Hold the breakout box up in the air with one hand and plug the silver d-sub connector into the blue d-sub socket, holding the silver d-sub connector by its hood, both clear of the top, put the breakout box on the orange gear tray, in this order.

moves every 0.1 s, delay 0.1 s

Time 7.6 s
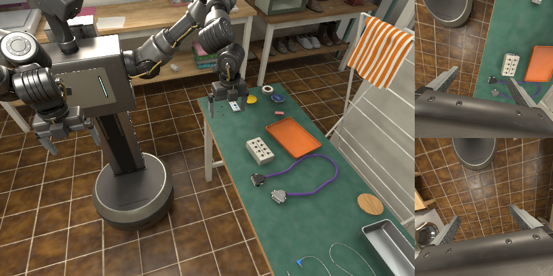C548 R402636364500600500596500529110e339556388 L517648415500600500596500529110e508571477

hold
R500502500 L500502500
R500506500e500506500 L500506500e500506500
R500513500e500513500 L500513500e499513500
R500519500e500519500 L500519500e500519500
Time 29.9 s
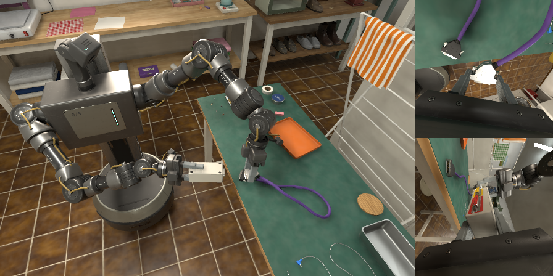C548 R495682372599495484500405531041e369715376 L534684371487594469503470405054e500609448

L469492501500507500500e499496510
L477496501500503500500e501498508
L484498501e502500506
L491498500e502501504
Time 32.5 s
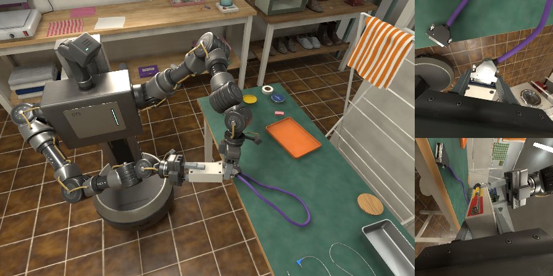C548 R496682372599494484499405531041e369713374 L515682372485594470495469405054e503609456

R500499502500500500490e499495496 L498499500500502501500
R498499501e498496496 L502499499
R496499501 L504499499
L505499500
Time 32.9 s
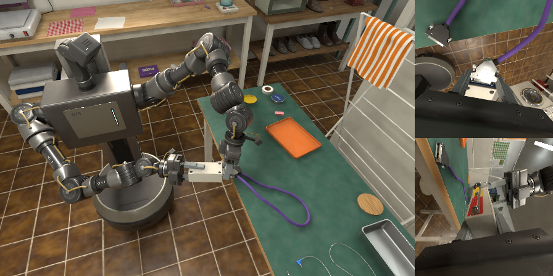C548 R496682372598495483500405531041e369711373 L515682372483594471494469405054e503609456

hold
R495499502
hold
hold
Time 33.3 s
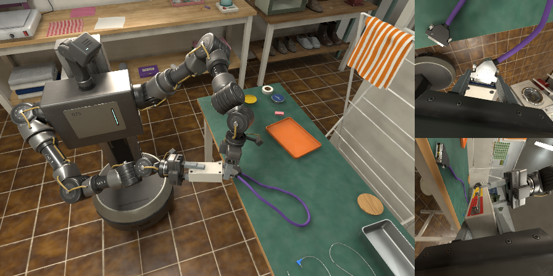C548 R496682372598495483500405531041e369711373 L515682372482594471493469405054e503609456

R495499501
L504499499499499498507
hold
hold
L503498500500499499507
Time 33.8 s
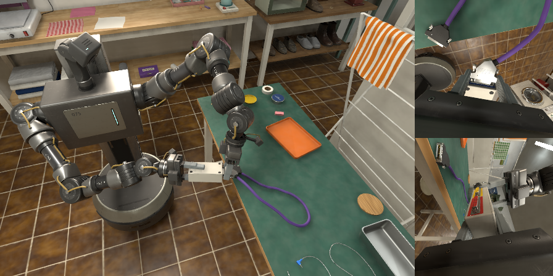C548 R495682372598495483500405531041e369711373 L515682372483594470493469405055e503609456

hold
L504498500
hold
L504499499
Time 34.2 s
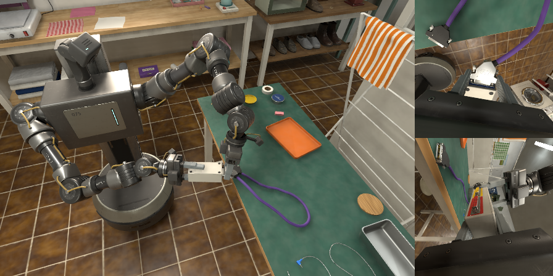C548 R495682372599495484500405531041e368711373 L516682372483594471493469405055e503609456

L504499499
hold
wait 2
L502498500500499499490
hold
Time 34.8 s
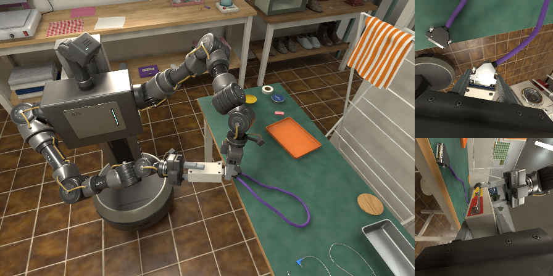C548 R495682372598495483500405531041e368711373 L516682371483594471493469405055e503609455

L501499500
R498499501
R499499501 L500498500499499497500
L500498500499498496500
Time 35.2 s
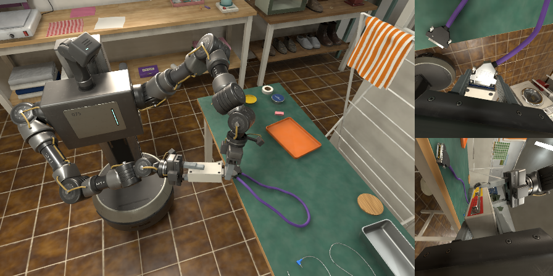C548 R495682372598495483500405530041e368711373 L516682372483594471494469405054e503609455

L499498500499497494500
R499498501 L499498500499496493500e498497503
L499498500499496492500
L499498501499496493500e499499502
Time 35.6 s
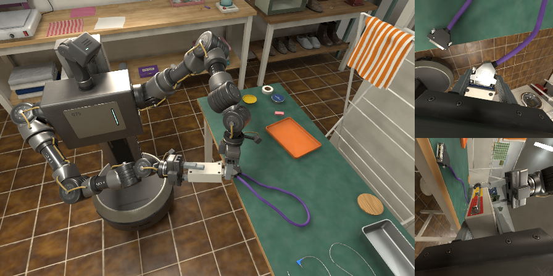C548 R495682372599495484500405531041e368711373 L516682372491595469495469405054e502608456

L499498500
L499498500500499498500
hold
hold
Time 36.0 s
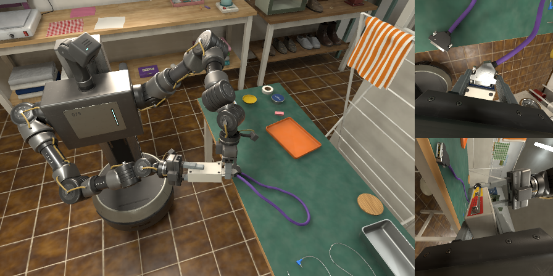C548 R495682372599495484500405531041e368711373 L516681372499595469496469405054e502607457

R501499502 L498500500500499501500
R503499502 L496500500e506505501
R504499501 L495500500e507507502
R505499501 L493499500e506506502
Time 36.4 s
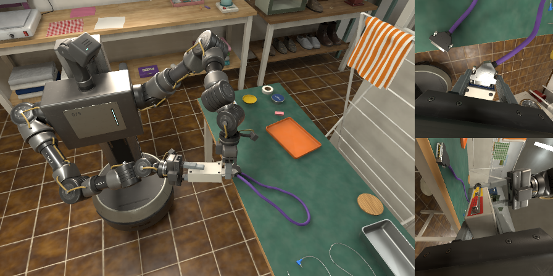C548 R495682372599495484500405531041e368711373 L516682372499595469497469405054e502608457

R506498501 L491499500500500502500e503504502
R507498501 L490499500500501503500e502502501
R508498501 L489500500e501501501
hold
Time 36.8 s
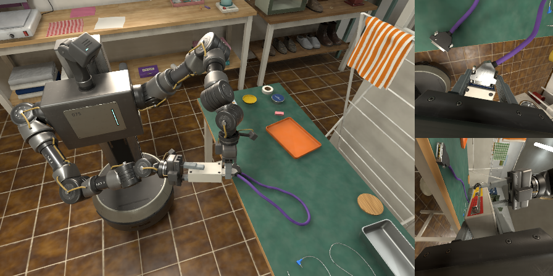C548 R495682372599495484500405531041e368712373 L516682372500595469498469405054e503609457

R508499501
hold
R506499501 L491499500
R505499501 L493499500
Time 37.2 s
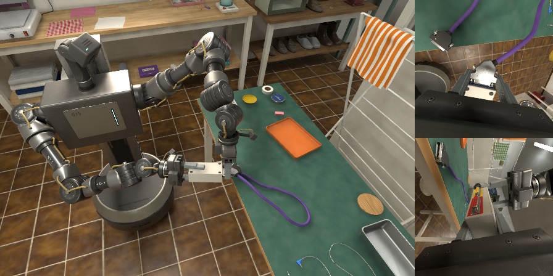C548 R496682372599494484500405531041e369711373 L516682372500595469498469405054e503609457

R503498501 L495499500
R502499501 L496499500500501502500
hold
R502499501
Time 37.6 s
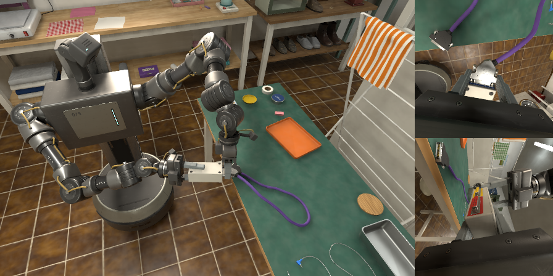C548 R496682372599494484500405531041e369711373 L516682372499595469498469405054e504609457

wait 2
R501499501 L498499500
R499499501 L499500500500501501510
L499500500500500500508
L500499500499500500500
hold
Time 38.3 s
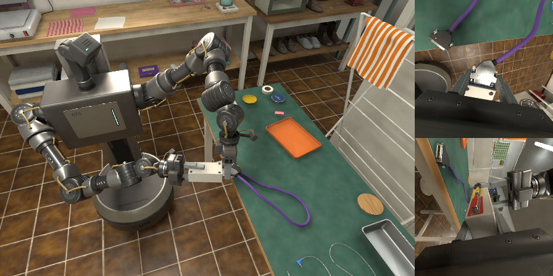C548 R496682372599495484500405531041e369712373 L516682372498595469498469405061e504609457

hold
L500500500500501501500
L502499500501501502500
L505499501501502504500
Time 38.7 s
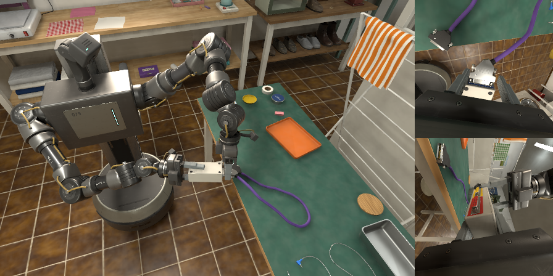C548 R495682372599495484500405531041e369711373 L516682372497595469497469405062e504610457

L507498501500502505500
L509498501500502506500
L509498501500503506500
L507498500500502505500
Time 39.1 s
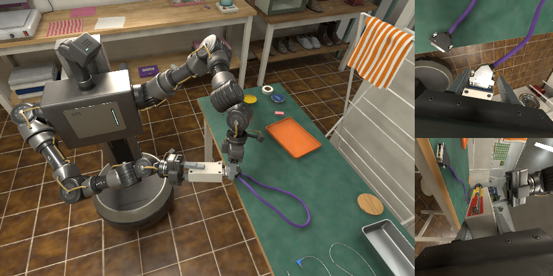C548 R496682372599495484500405531041e369711373 L519681372489595470497469405062e505611456

L504499500500501503500
hold
hold
hold
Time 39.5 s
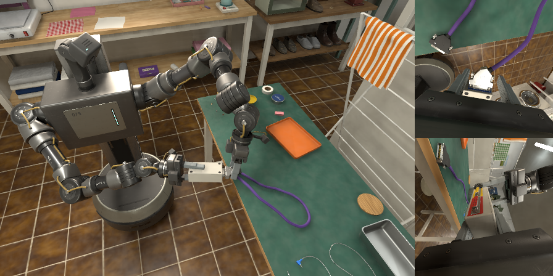C548 R496682372599495484500405531041e369711373 L521681372485594470496469405062e506612455

L499500501500499500500
L499500502500498500500
L499500502500498499500
L499500501500498499500
hold
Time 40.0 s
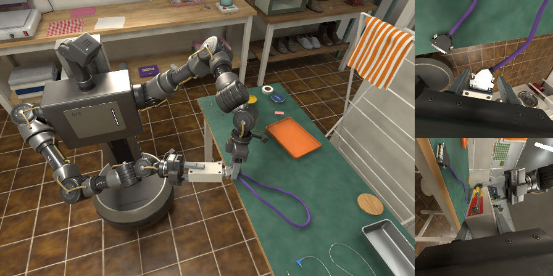C548 R496682372599495484500405531041e369711373 L521681372486594469498469405062e506612456

hold
hold
L500499501500500500460
L500499501500500500460
L499499500500500500460
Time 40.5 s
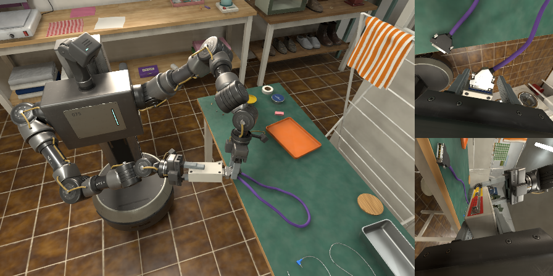C548 R496682372599495484500405531041e369711373 L521681372486594469499469405058e506612456

L499500500500500500460
L499500500500500500462
hold
L499499501500500499500
L499498501500500497500
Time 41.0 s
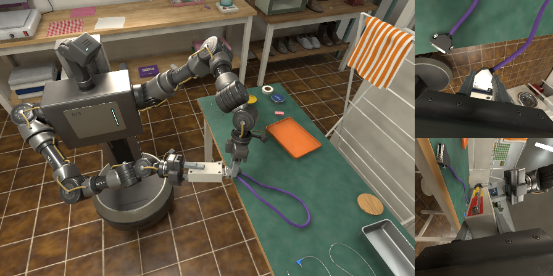C548 R495682372599495484501405531041e369711373 L521681372486594469499469405037e506612456

L499498501500499495500
L499497501500499494500
L499497500500499493500
L499497500500500494500
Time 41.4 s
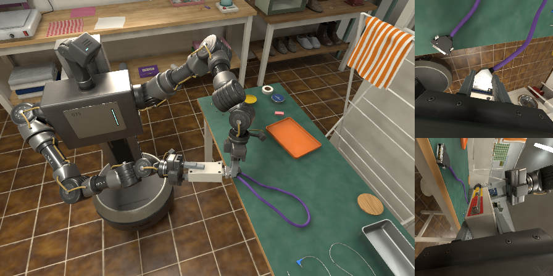C548 R495682372599495484500405531041e369711373 L521681373492595469498469405037e505611457

L499498501500500496500
hold
hold
L499499500500501499500
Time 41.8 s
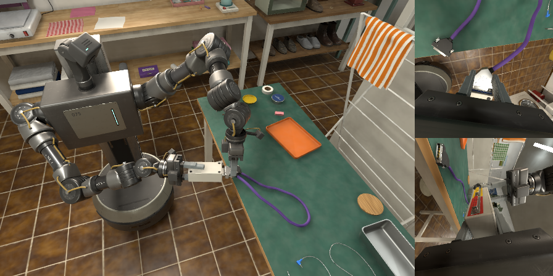C548 R495682372599494484499405531041e368712373 L521680373498595469498469405037e504610457

hold
hold
hold
R501499500 L498499501
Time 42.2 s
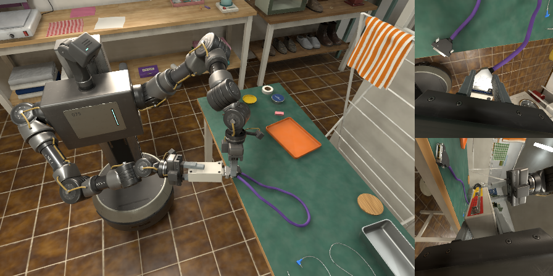C548 R495682372599494484500405531041e368712373 L521680372498595469497469405037e504609457

R503499500 L497499501500501500500
R504499500 L495499501
R505499500 L493499501500502502500
R507498500 L491499500
R508498500 L489499500
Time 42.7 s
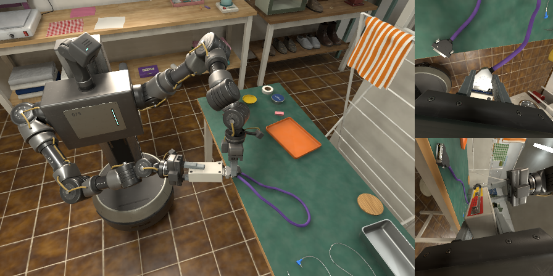C548 R496682372599494485499405531041e369712373 L521680373499595469497469405037e504609457

R509498500 L488500501501502503500
R510498501 L487500501
R511498501 L487499500
R510498502 L488499500500503504500
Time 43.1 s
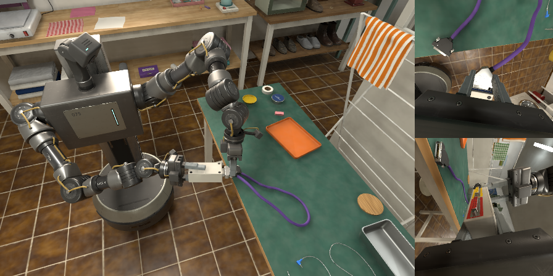C548 R497682372599495484500405531041e369711374 L520681373499595469497469405037e504609457

L488499500
hold
R506497502 L492499499500502503500
R504498502 L494499499
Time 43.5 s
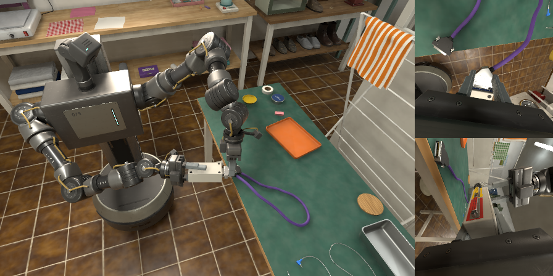C548 R497682372599495484500405531041e370711374 L520681373499595469497469405037e504609457

R503498503 L496499500500501502500
R501498503 L498499500
hold
hold
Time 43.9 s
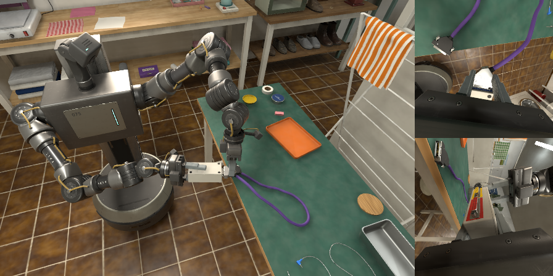C548 R497682372598495483500405531041e370711374 L519681373497595469497469405037e504609457

hold
R500498503
R499498503 L499498500
R498498503 L501498500
R498498502 L502499500
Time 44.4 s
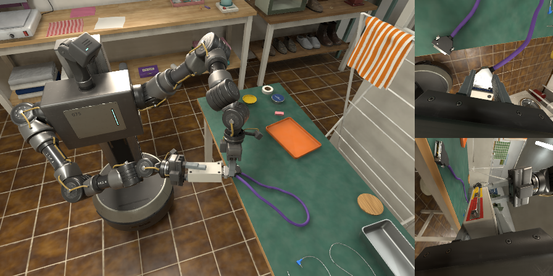C548 R497682372598495483500405530041e370711374 L519680373497595470497469405037e504609457

hold
hold
R497498502
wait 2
R498499502 L501499499
R499499502 L500499499500500499515
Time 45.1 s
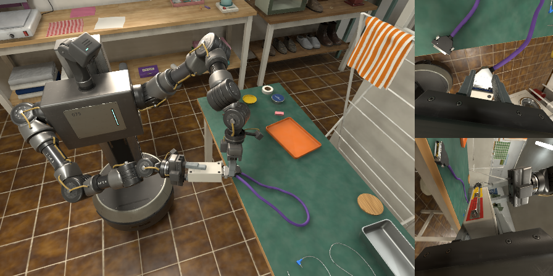C548 R497682372598495483500405531041e370711374 L519681373496595470497469405037e504610457

L499498500
hold
hold
hold
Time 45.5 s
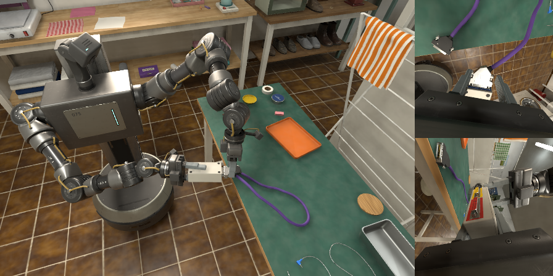C548 R497683372599495484500405531041e370711374 L519680373496595470496469405052e504609457

L500495502
L499488504500500499540
L498478507500500499540
R499497501499500499500 L496471509500501499536
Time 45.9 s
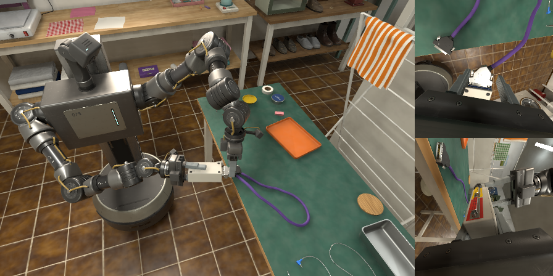C548 R497682372599495484500405531041e370711374 L520678373497595470496469405066e503608458

R499497501495500500500e499494496 L489471509500503498500e494491510
R499498501489501501500e497491493 L481475508499505497500e496493510
R499499500479501503500 L471484505499508495500e498497508
R499499501470501505500 L464492502500511493500e497497505
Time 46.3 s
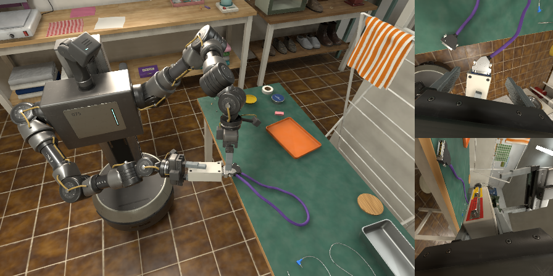C548 R497682372599495484502407538041e369709373 L515667377498595469492469405102e500604462

R498498500461501506500 L462498499500511493500e497497501
R498498501455502507500 L466500498500510494500e499499498
R499498501453502507500 L476501499500507496500e500501497
R499498502453501508500 L485500500500505498500
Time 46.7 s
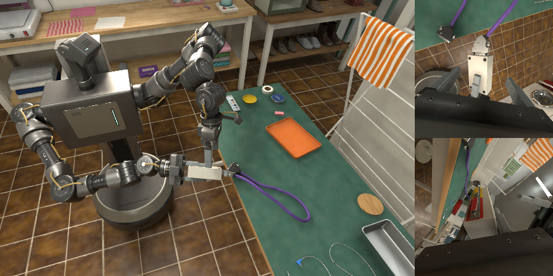C548 R496682373599496484511440579041e367699366 L501665377503595468475470408102e499603463

R499498502453501508500e499463490 L492500501500503499500
R499498501453501508500
R499498501453501507500e501462496
R499499501453501507500
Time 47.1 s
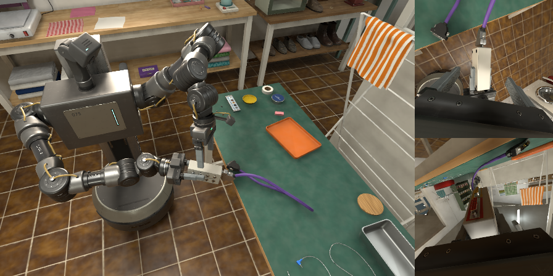C548 R496682373599498485516505599041e367683362 L497666377504595468470471409102e499603462

R499499502454501508500e504461502
R499498502453501508500
R498498502453500508500e508460509
R498499501453500508500e507469509
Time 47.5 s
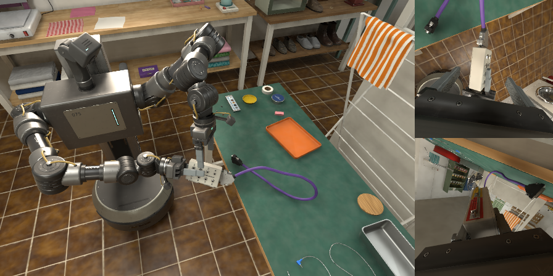C548 R496682374599499484512568572041e369667362 L497666377504595468470471409102e499603462

R499498500453500507500e504478507
R499498502454500507500e503491504
R499498501458501506500e500500500 L499499500
R499497501463500505500e500500500
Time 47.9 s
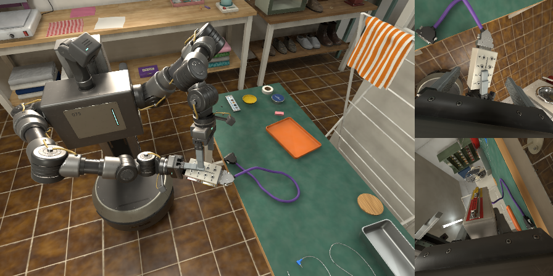C548 R496682374599501485502599514041e370657365 L497666377503595468470471409102e499603462

R499498501474500504500e500500500
R499498501483500502500e499502499
R499499501492500500500
R499499500
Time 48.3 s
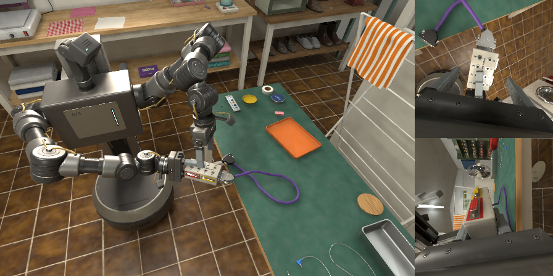C548 R496682375599501485495596474041e370657365 L497666377504595468470471409102e499603462

hold
hold
L499502499
L499506498501500500500
L499512496502500500500
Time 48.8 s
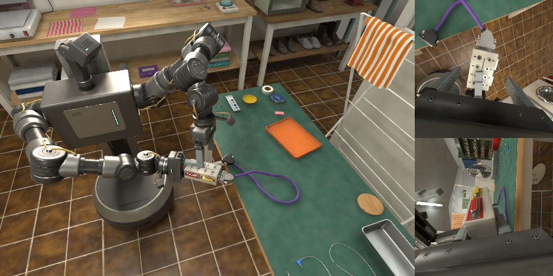C548 R496682375599501485495596472041e370657365 L497666377504595468470471409102e499603462

L500518494502500500500
L500522493502500500500
R500498500 L500525493502499500500
R500498500499500499500 L500524493
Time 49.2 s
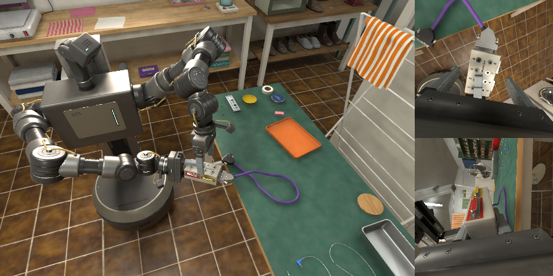C548 R496682375599501485495596472041e370657365 L497673374503596471470473408102e500605458

L500521494
L500514496
L499508497
L499504499
